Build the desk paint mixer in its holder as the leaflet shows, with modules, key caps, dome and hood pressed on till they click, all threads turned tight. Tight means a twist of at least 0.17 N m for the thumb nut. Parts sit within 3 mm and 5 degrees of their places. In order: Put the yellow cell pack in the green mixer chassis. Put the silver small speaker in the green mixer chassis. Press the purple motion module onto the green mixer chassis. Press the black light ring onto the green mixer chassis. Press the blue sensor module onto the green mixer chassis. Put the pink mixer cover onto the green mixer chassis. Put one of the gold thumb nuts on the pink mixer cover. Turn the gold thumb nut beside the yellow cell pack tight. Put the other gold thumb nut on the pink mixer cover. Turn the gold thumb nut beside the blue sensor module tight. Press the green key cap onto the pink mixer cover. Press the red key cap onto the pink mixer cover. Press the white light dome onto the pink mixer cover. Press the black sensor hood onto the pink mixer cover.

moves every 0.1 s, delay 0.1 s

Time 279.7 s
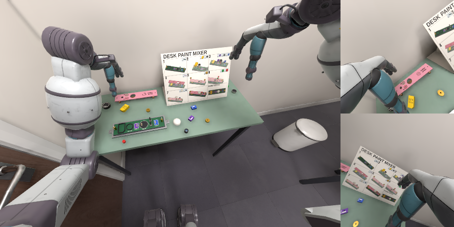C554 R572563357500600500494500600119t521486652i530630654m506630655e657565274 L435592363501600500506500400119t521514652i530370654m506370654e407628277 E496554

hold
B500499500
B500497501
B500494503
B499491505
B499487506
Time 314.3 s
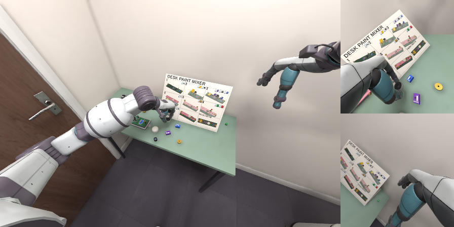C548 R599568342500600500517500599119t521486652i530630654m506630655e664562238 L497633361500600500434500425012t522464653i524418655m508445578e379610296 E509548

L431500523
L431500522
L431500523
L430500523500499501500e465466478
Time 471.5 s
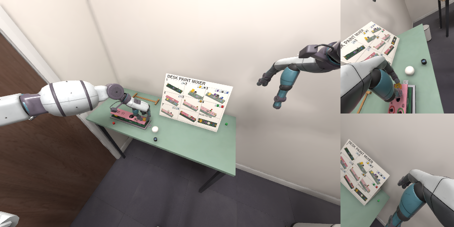C548 R599568342500600500517500599119t521486652i530630654m506630655e664562238 L458644370500600501401500485006t520460654i527423655m509444587e351559296 E509548

Lt497485498i504514497
Lt498485498i502514497
hold
Lt496497499i504502499
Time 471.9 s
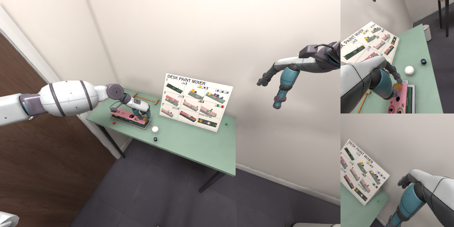C548 R599568342500600500517500599119t521486652i530630654m506630655e664562238 L458643370500600501401500485000t510456654i535428655m509444587e351559296 E509548

Lt495500500i505498500
Lt497502500i504497500
Lt502506500i497493500
Lt511509500i490491500
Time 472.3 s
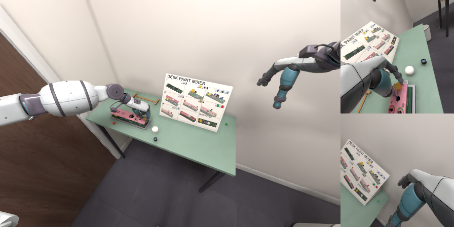C548 R599568342500600500517500599119t521486652i530630654m506630655e664562238 L458644370500600501401500485000t505455654i540428654m509444587e351559296 E509548

Lt516509500i484492500
Lt514505500i487496500
Lt509498499i493503499
Lt504491498i499509498
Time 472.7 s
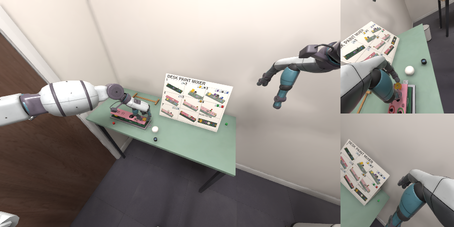C548 R599568342500600500517500599119t521486652i530630654m506630655e664562238 L458644370500600501401500485012t520464654i526419654m509444587e351559296 E509548

Lt502487498i501513498
Lt499490498i502512498
Lt498490498i502512497
Lt496490498i503512497
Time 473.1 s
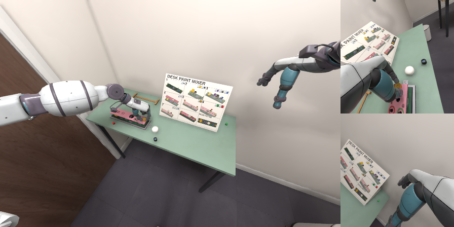C548 R599568342500600500517500599119t521486652i530630654m506630655e664562238 L458644370500600501401500485007t523460653i523422655m509444587e351559296 E509548

Lt496489497i505512496
Lt495488497i506513496
Lt496487498i506513497
Lt497486498i504514497
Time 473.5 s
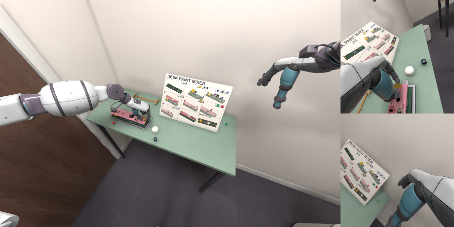C548 R599568342500600500517500599119t521486652i530630654m506630655e664562238 L458644370500600501401500485005t517459653i529423654m509444587e351559296 E509548

Lt498486498i502514497
Lt500486498
Lt497497500i503503500
Lt496499500i505500500
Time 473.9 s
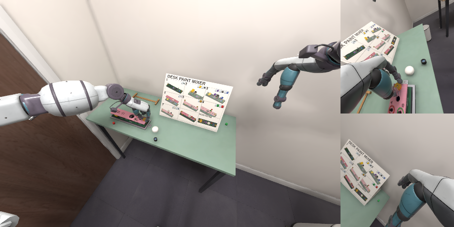C548 R599568342500600500517500599119t521486652i530630654m506630655e664562238 L458644370500600501401500485000t509455653i536429655m509444587e351559296 E509548

Lt496501500i505498500
Lt500504499i500495499
Lt507508500i492492500
Lt515509500i486491500
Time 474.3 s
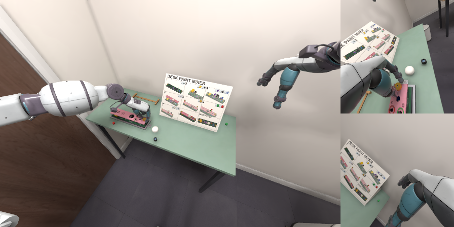C548 R599568342500600500517500599119t521486652i530630654m506630655e664562238 L458644370500600501401500485000t505456653i540427654m509444587e351559296 E509548

Lt516507500i485494500
Lt511501499i490500499
Lt506494499i497507499
Lt502489498i501512498
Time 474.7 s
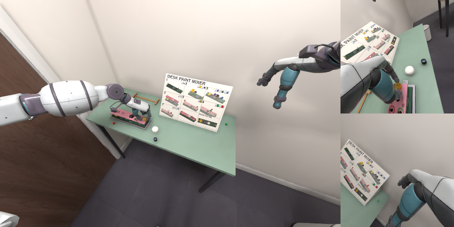C548 R599568342500600500517500599119t521486652i530630654m506630655e664562238 L458644370500600501401500485012t522464653i524419654m509444587e351559296 E509548

Lt499489498i502512498
Lt498490498i502511497
Lt497490498
Lt496489498i504512497
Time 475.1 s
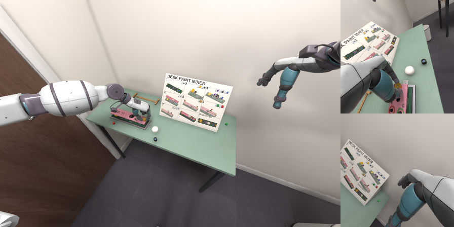C548 R599568342500600500517500599119t521486652i530630654m506630655e664562238 L458644370500600501401500485006t522460653i524422654m509444587e351559296 E509548

Lt495488498i505512497
Lt495487498i506513497
Lt496486498i505514497
Lt498485498i504514497
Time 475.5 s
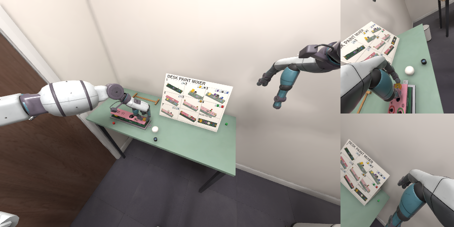C548 R599568342500600500517500599119t521486652i530630654m506630655e664562238 L458643370500600501401500485005t516459654i529424655m509444587e351559296 E509548

Lt499485498i502514497
Lt496495499i503504499
Lt495498499i503500499
Lt495501499i504498499
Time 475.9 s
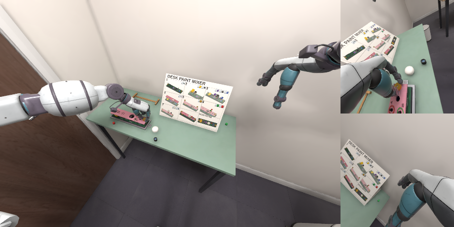C548 R599568342500600500517500599119t521486652i530630654m506630655e664562238 L458643370500600501401500485000t509455654i537430655m509444587e351559296 E509548

Lt498502500i502497500
Lt504507500i496493500
Lt512509500i488491500
Lt517508500i485492500
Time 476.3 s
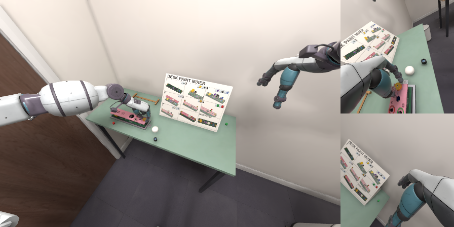C548 R599568342500600500517500599119t521486652i530630654m506630655e664562238 L458644370500600501401500485001t506457653i539426654m509444587e351559296 E509548

Lt514504500i488497500
Lt508497499i494504499
Lt503490498i499510498
Lt501487498i501513498
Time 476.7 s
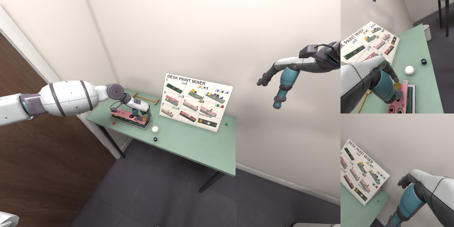C548 R599568342500600500517500599119t521486652i530630654m506630655e664562238 L458644370500600501401500485011t523463653i524419654m509444587e351559296 E509548

Lt498490498i502512498
Lt497490498
Lt496490498i504512497
Lt496489498i505513497
